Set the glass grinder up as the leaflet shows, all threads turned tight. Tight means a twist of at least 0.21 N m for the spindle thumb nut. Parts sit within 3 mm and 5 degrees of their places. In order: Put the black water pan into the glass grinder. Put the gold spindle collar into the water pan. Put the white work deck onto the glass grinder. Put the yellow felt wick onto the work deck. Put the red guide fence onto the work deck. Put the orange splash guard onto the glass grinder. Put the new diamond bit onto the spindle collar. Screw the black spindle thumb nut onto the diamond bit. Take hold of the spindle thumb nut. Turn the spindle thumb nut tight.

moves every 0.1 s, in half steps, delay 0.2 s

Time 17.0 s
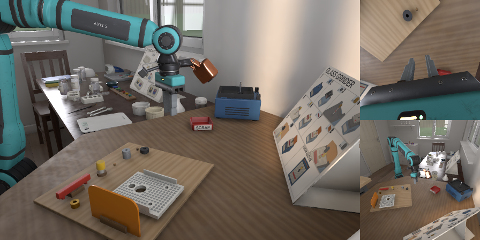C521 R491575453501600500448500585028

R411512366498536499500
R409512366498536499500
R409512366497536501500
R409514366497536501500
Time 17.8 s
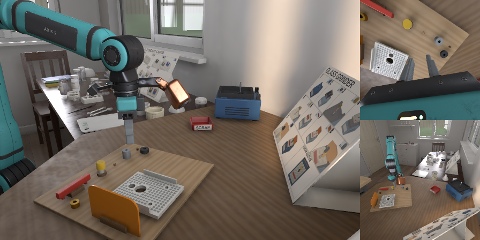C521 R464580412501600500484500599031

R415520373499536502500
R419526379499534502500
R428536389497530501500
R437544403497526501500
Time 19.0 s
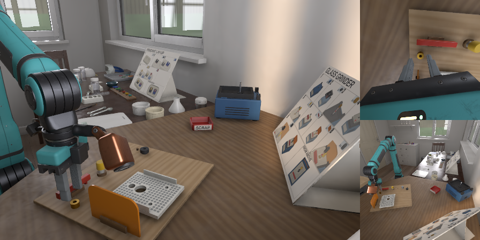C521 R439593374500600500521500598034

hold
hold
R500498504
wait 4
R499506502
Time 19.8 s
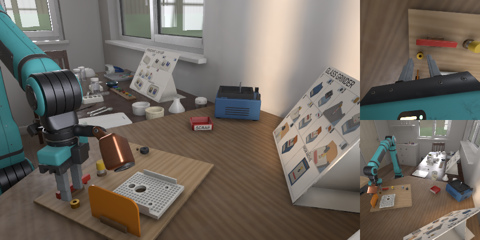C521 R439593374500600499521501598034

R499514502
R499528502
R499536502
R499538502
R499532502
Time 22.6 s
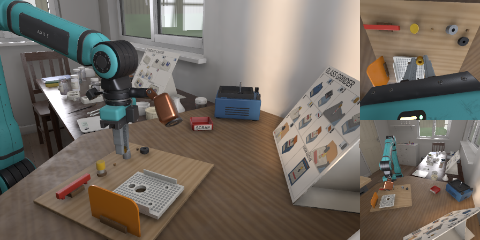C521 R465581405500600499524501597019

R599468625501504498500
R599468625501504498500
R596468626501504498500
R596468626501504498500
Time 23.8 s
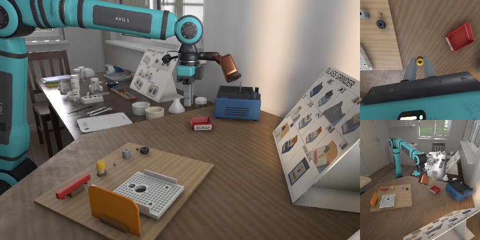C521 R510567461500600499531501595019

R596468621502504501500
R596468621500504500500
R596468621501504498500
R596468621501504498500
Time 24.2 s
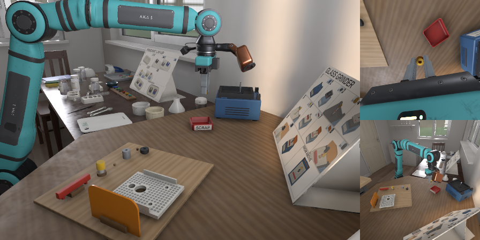C521 R525562479499600499533501594019

R596468621501504498500
R596468621502504501500
R596468621502506501500
R595470619
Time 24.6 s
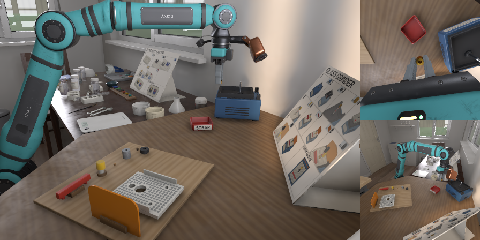C521 R540558498500600499535501594019

R593476618501504498500
R589482612501504498500
R583496605
R576510593500504500500
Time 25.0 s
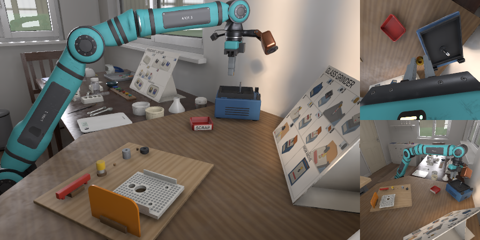C521 R555554516500600499537501593019

R554526571
R535532545
R515526522
hold
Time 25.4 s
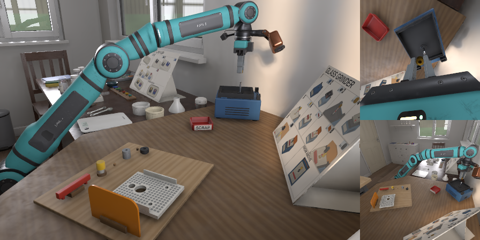C521 R566556530500600499539501592019

hold
hold
hold
hold
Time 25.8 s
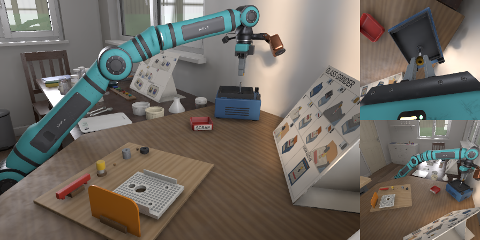C521 R567558532500600499539501592019

hold
hold
R497496497
R496496494
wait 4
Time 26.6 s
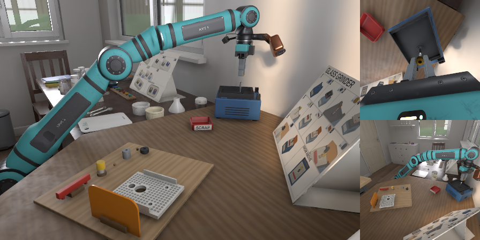C521 R567559532500600499539501592019

R498506499
R496518498
R496528500
R496530500
R496524500
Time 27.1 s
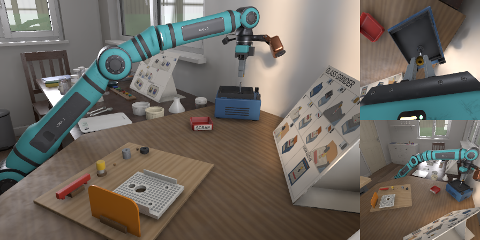C521 R567560532500600499539501592019

R498518499
R498516499
R499516497
R498526499
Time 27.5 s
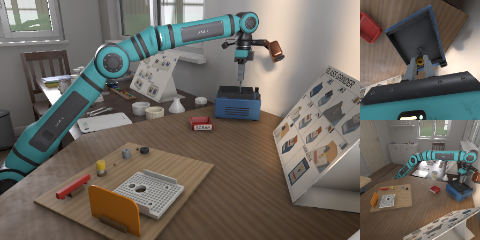C521 R567565532500600499539501592019

R496538498
R496548498
R496550498
R497542497
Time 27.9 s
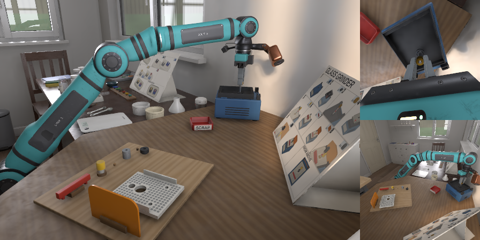C521 R567569532500600499539501592019

R498530499
R496516498
hold
hold
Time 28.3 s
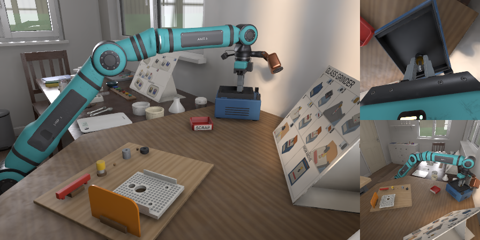C521 R567576532500600499539501592019

hold
R498498499500500500512
hold
hold
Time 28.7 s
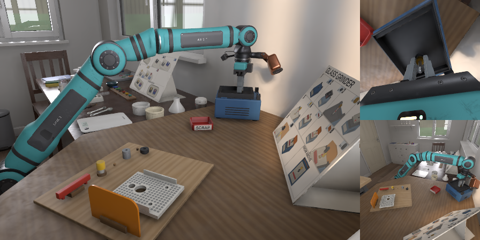C521 R567577532500600499539501592020

hold
R497496497
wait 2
R498482499
R498466499
R498442499
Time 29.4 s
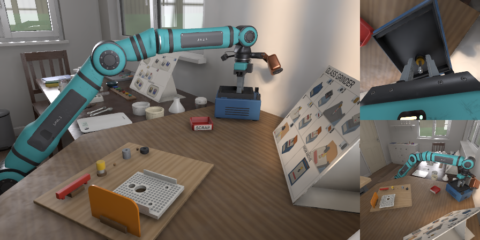C521 R567577532500600499539501592031

R495422496
R488410486
R478408469
R461426438502502501500
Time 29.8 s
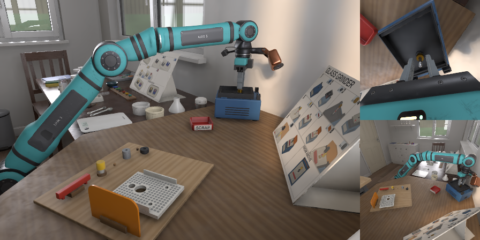C521 R567571532500600499539501592031

R444450407
R430478383
R422498371500502500497
R421512369
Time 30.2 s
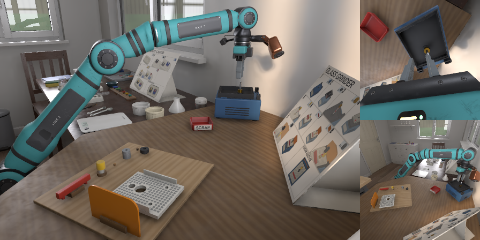C521 R563559525500600500540500592031

R419518368498504499500
R419520368
R419520368500504500500
R420518366
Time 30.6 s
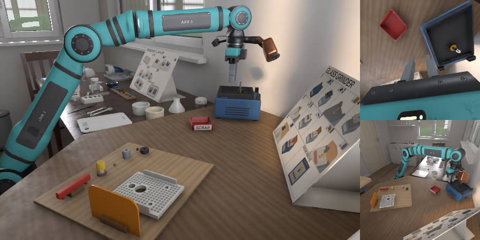C521 R552560505500600500541500591028

R422518367500502500500
R421518369
R419520368498504499497
R419520368
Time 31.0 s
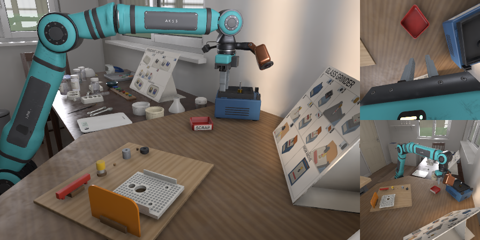C521 R540563486500600500542500591028

R419520368
R421520369500502500500
R421520369500502500500
R421520369500504500500
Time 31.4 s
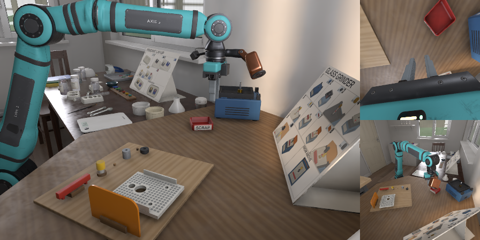C521 R529567466500600500544500590025

R421518369500504500497
R421520369498504499497
R421520369
R421520369
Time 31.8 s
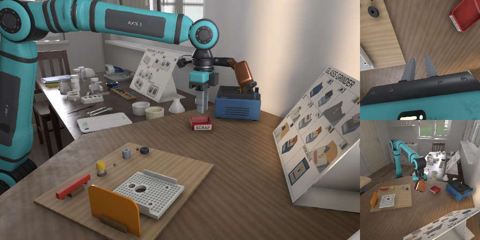C521 R517570446500600501545499589022

R421520369500502500500
R422522371
R422522373499504502500
R426526377
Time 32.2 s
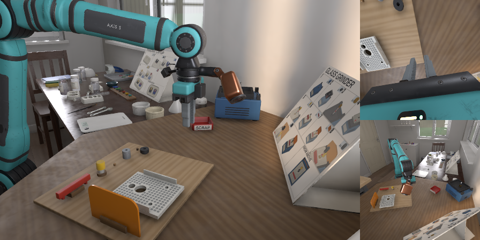C521 R505574426500600500546499589022

R430532383
R438542395498502499500
R446550412498502499500
R459552437
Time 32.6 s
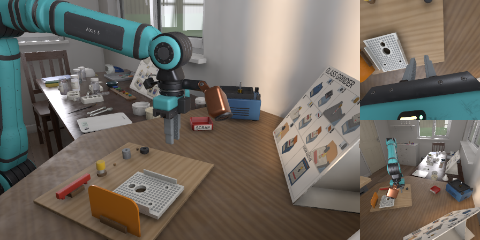C521 R494578407500600501547499588022

R473548460
R486532481
hold
hold
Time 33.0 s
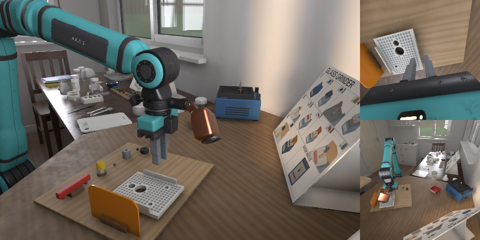C521 R487586395500600500548499588022

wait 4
R500498504
hold
hold
hold
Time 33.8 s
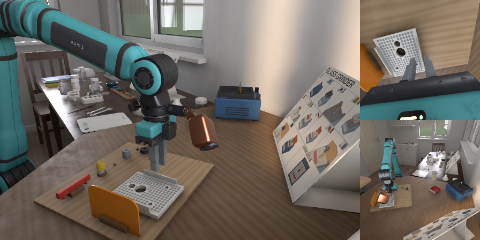C521 R487588394500600500548500588022

hold
R498506504
R498514504
R498528504
R499538502
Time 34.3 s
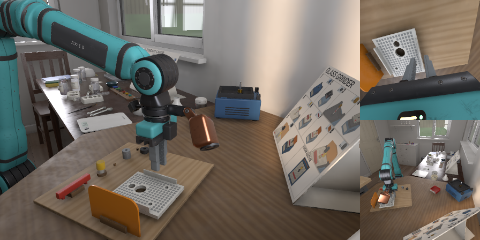C521 R487589395500600500548500588022

R499540502
R499534502
R499522502
hold
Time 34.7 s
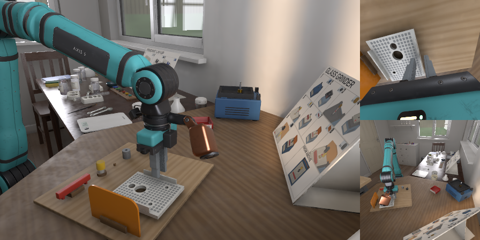C521 R487594395500600500548500588022

hold
R497500501500500500478
hold
hold
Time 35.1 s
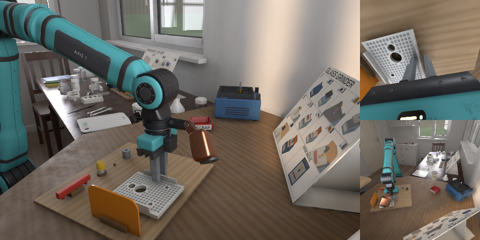C521 R487597395500600500548500588022

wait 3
R499482502
R499468502
R500446504500498500500
R504432510500494500500
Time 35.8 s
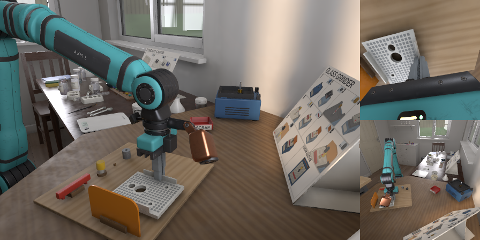C521 R487597395500600500548500588003

R518420534500474500500
R533416560500452500500
R552422592500428500500
R562434614500414500500
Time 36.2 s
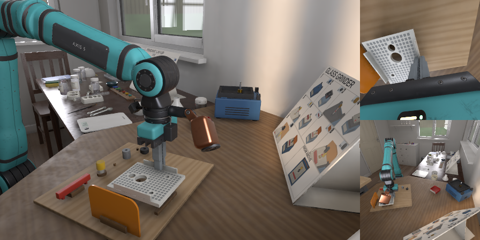C521 R488588396500600500545500589003

R570448626500404500500
R572458631500400500500
R574464632500396500500
R576466632503396499500
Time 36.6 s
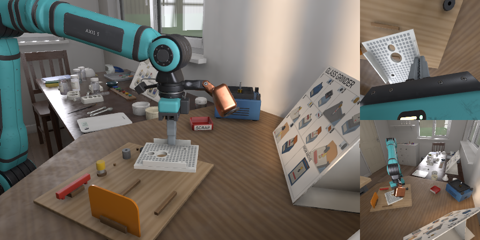C521 R496578411500600500506500600003

R576468632503396499500
R575468634502396501500
R575468634502396501500
R575468634502396501500
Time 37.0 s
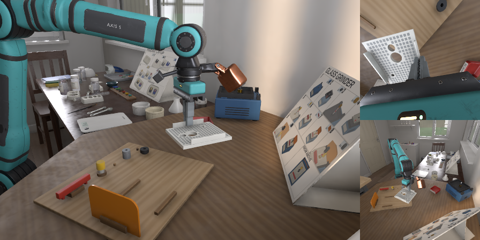C521 R508573430500600499453500588003

R576468632502396501500
R576466632503396499500
R574466632503396499500
R574468632503396499500
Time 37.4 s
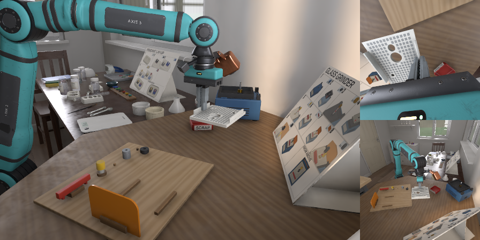C521 R520568450500600500414500551003

R574468632500396500500
R576468632500396500500
R576468632500398500500
R575466630502398501500
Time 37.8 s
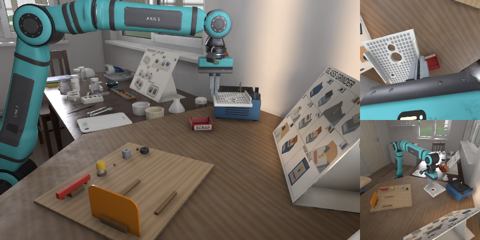C521 R531563470500600500400500498003

R575468630502398501500
R573470629502398501500
R572474626501398498500
R569482623501402498500
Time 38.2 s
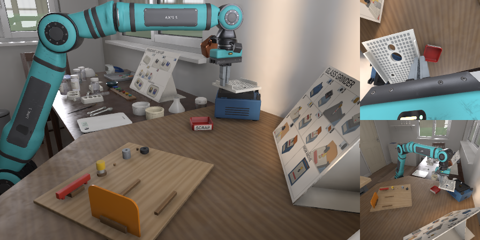C521 R543558490499600500416499446003

R564500614501408498500
R557518600500420500500
R541544572500442500500
R523560543500466500500
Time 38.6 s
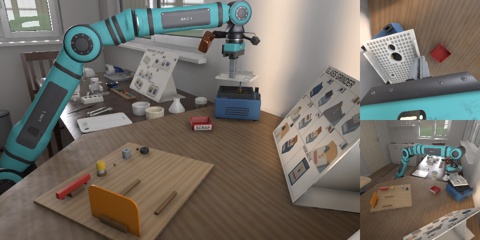C521 R554556509500600500454500411003

R509564519
R500556504
R497538501
hold
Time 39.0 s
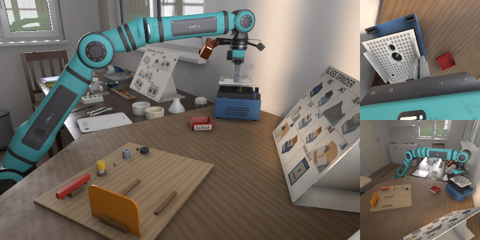C521 R560564519500600499478499403003

hold
hold
hold
hold
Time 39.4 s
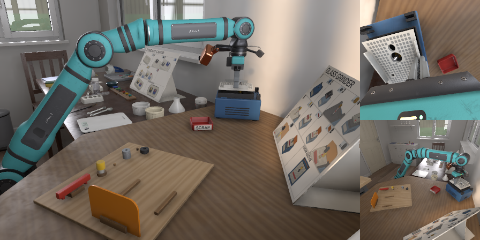C521 R560569519500600499478499402003

hold
R498496495
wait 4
R496500498503498499500
R499506497
R499510497
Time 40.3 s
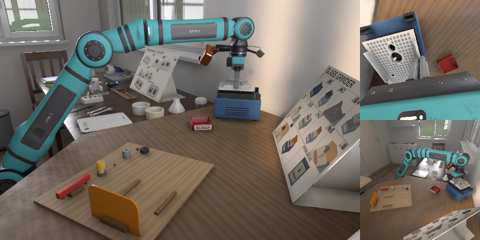C521 R560569519500600499478499402003

R499512497
R500510500
hold
R498502499
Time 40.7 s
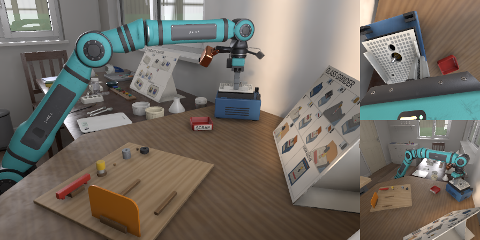C521 R560571518500600500479500402003

R497500501
R496498500
R494496498
hold
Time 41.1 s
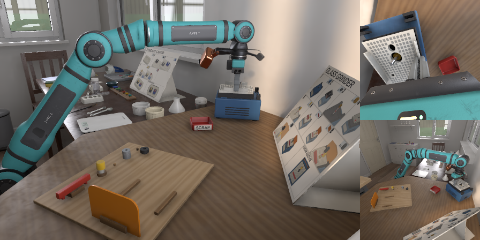C521 R560572519500600500479500402003

R498498495
hold
hold
R498498499
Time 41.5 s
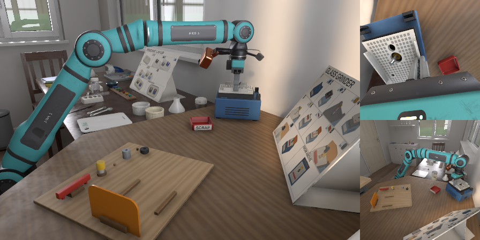C521 R560572518500600500479500402003

R498498499
R497500501
R498502499
hold
hold
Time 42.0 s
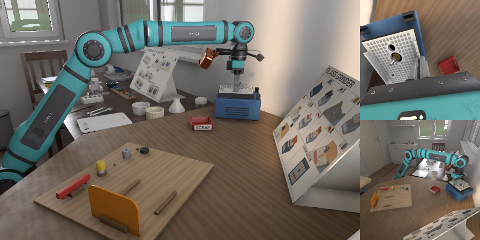C521 R560573518500600500479500402003

R498498499
hold
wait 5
R498500499500502500512
hold
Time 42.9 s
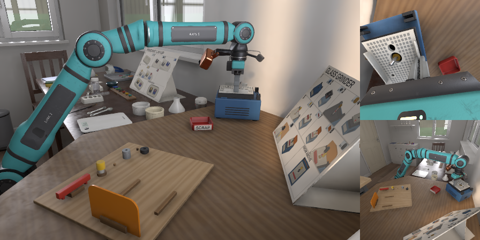C521 R560573519500600500479500402003

hold
hold
hold
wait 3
R496494498
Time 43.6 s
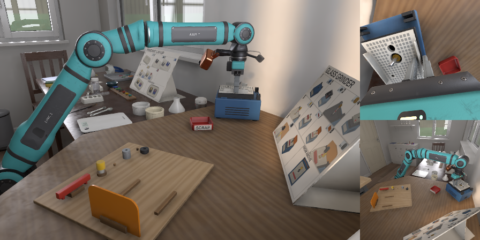C521 R560573519500600500478500402015

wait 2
R498480499
R495464496
R480442481500502500500
R458430460501506498503
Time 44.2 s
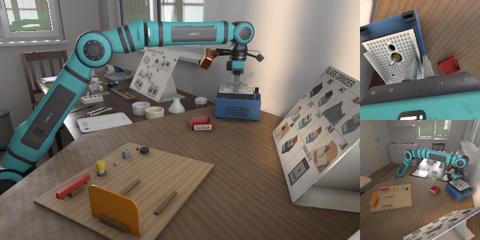C521 R560572519500600500478500402015

R429438433501512498500
R406460410501516498503
R392484397499518497500
R386500390499520497500
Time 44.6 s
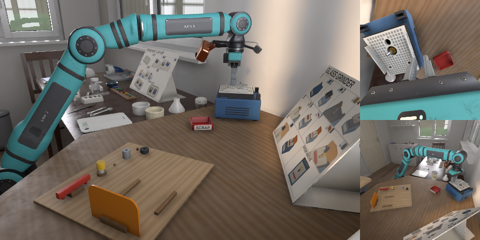C521 R554564513500600501475501403019

R382508389498520499500
R382512389498520499504
R383514387498520499500
R382514389498520499500
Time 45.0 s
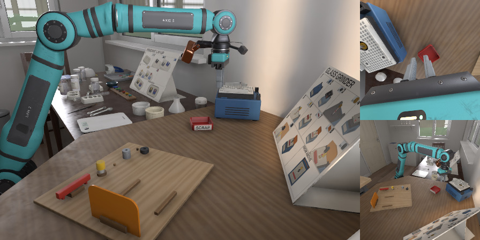C521 R537563496502600500465501406023

R380514388498520499500
R382512389498520499504
R382514389498520499500
R383512387498520499500
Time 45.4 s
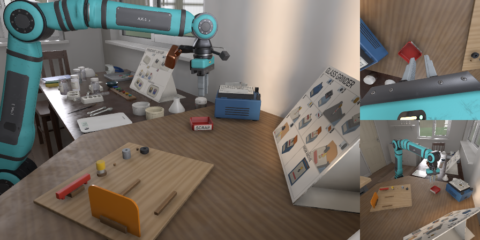C521 R520566480502600499456500410027

R383514387498520499500
R383514387498520499504
R382514389498520499500
R382514389498520499500
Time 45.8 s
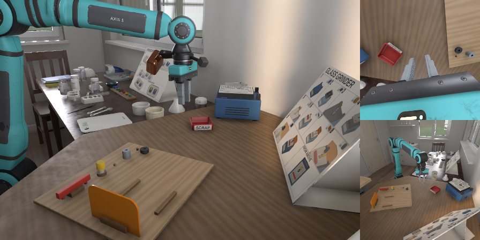C521 R502569463503600499446500416031

R382514389498520499500
R382514389498520499504
R382514389498520499500
R382514389498520499500
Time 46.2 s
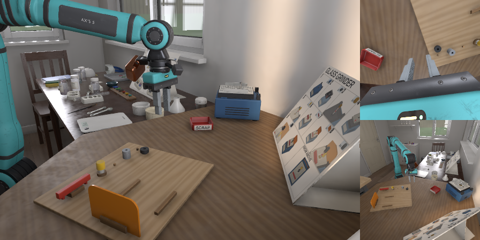C521 R485571446504600498438501422035

R382514389496520498500
R386516390496520498503
R389520394496520498500
R395526399497518501500
